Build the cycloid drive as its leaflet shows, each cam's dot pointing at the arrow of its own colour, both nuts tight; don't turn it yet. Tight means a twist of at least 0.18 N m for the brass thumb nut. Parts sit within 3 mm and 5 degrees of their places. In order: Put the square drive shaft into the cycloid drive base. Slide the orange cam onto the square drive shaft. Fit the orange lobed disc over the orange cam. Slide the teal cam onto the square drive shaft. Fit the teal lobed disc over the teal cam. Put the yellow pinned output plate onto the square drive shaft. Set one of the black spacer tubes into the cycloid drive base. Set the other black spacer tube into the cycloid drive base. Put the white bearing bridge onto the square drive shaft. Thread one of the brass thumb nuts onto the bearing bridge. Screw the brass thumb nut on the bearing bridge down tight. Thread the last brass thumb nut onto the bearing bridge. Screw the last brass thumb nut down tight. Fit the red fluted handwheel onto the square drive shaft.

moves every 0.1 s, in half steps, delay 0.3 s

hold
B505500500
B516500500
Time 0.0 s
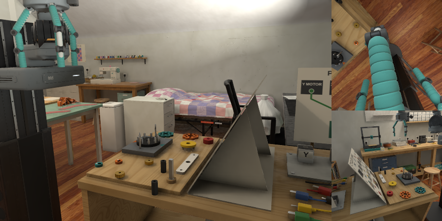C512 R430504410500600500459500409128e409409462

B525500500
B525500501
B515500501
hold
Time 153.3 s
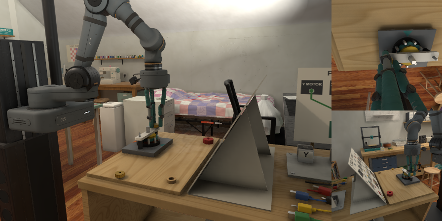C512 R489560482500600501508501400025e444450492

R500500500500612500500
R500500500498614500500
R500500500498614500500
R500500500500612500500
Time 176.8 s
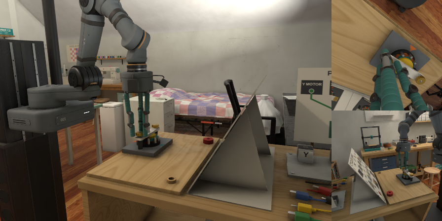C512 R477560455500600500408500540033e440450484

R500500500500386500500
R500500500500388500500
R500500500502388500500
R500500500502386500500
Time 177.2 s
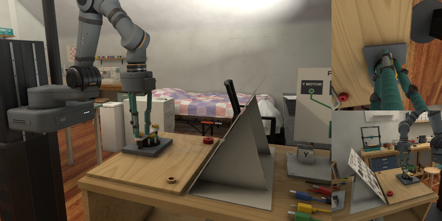C512 R477560454500600499411500455033e439450482

R500500500500386500500
R500500500500386500500
R500500500500386500500
R500500498500386500500
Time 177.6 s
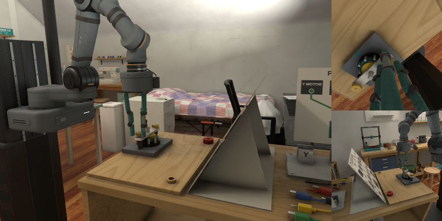C512 R477560454500600500477500403033e437449479

R500498498500386500500e495500490
R500498500502386500500
R500500502500386500500
R500500500500386500500
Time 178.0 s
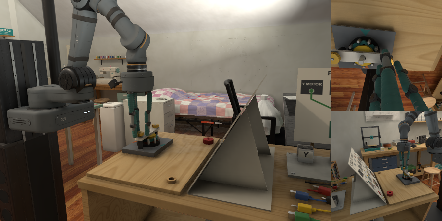C512 R477560454500600499561499420033e436449476

R500500498500398500500
R500500500500416500500
R500500500500442500488
hold
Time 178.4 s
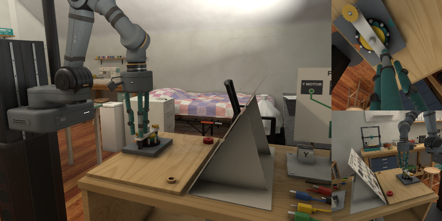C512 R477560454500600499600500492033e434449473

R500500500502496500500
hold
hold
R500500500500500500495
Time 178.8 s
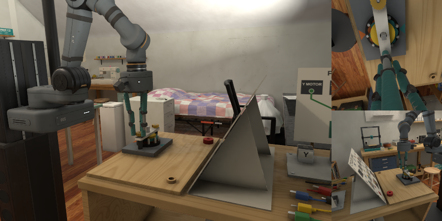C512 R477560454500600500598500518025e434449471

R500500500500516500500
R500500500500544500500
R500500502500572500500
R500500502500596500500
R500500502500608500500
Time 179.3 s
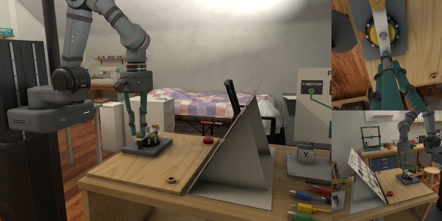C512 R477560454500600500600500509025e434449472

R502500502500610500500
R502500502500612500500
R502500502500612500500
R502500502502612500500
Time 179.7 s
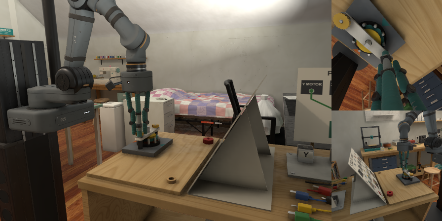C512 R477560454500600500579499439025e435449475

R502500502502612500500e511502519
R502500502500612500500
R502500502500612500500
R502500500500612500500
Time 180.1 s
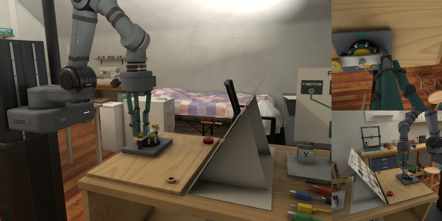C512 R477560454500600500506500400025e437449478

R502500500500614500500
R502500500500614500500
R502500500500612500500
R502500500500612500500
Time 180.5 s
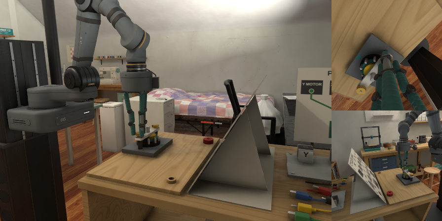C512 R477560454500600500428500431025e439450481

R502500500500612500500
R502500500500612500500
R502500500500612500500
R502500500500612500500
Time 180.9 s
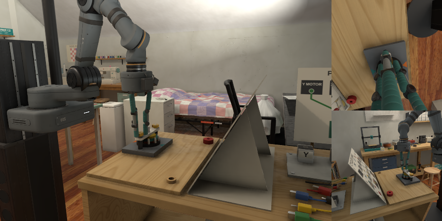C512 R477560454500600500401500511025e440450484

R502500500500612500500
R502500500500612500500
R502500500500612500500
R502500500500612500500
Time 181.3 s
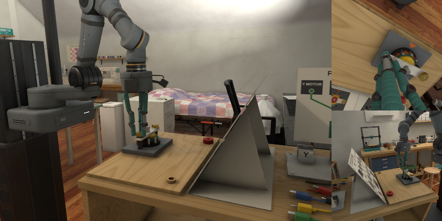C512 R477560454501600500443500582025e441451486

R502500500500612500500
R502500500500602500500
R502500500502584500500
R502500500502556500500
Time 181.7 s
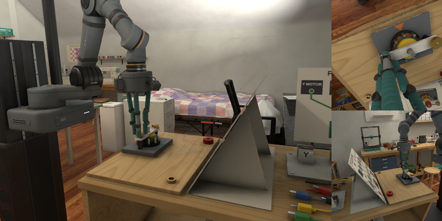C512 R477560454501600500526500597025e441452488

R502500500500524500500
hold
R502500500500500500500
hold
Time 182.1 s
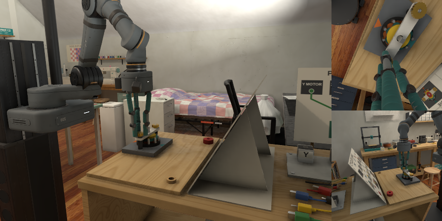C512 R477560454500600500572500569025e442453488

hold
R502500500500500500510
R502500500500500500508
hold
hold
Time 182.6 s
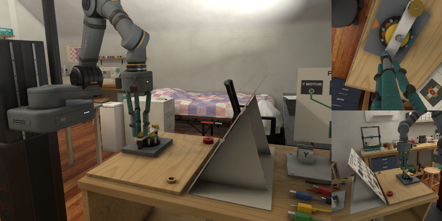C512 R477560454500600500573500569025e442453488

R498500500500484500500
R498500500500456500500
R500500500500428500500
R500500500500404500500
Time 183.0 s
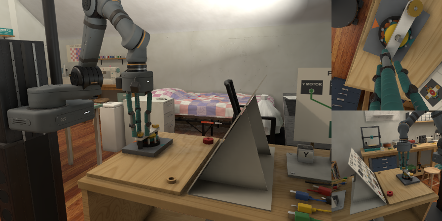C512 R477560454500600500572500570033e442453488

R500500500500392500500
R500500500500388500500
R500500500500388500500
R500500500500388500500
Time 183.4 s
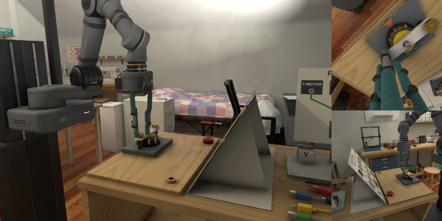C512 R477560454500600500519500598033e441452487

R500500500500388498500
R498500500500388498500
R498500500500388500500
R500500500500388500500
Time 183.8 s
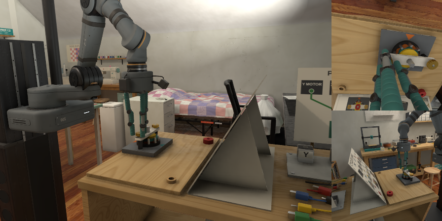C512 R477560454500600499438501578033e441451485

R502500498500388500500
R500500500500388500500
R498500500502388500500
R500500500500388500500
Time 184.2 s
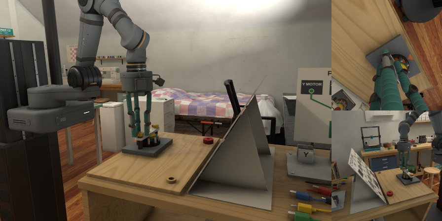C512 R477560454501600499400501503033e439450483

R500500500500388500500
R500500500500388500500
R500500500500388500500
R500500500500388500500
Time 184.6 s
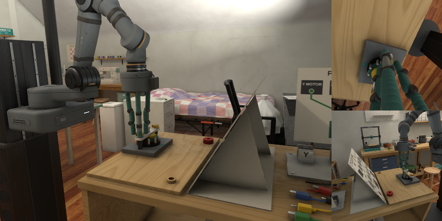C512 R477560454501600499433500426033e438449480

R500500500500388500500
R500500500500388500500
R500500500500388500500e499500490
R500500500500388500500
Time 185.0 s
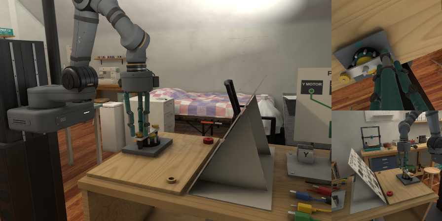C512 R477560454501600499513499401033e436449477

R500500500500388500500
R500500498500388500500
R500500498500400500500
R500500500500418500500
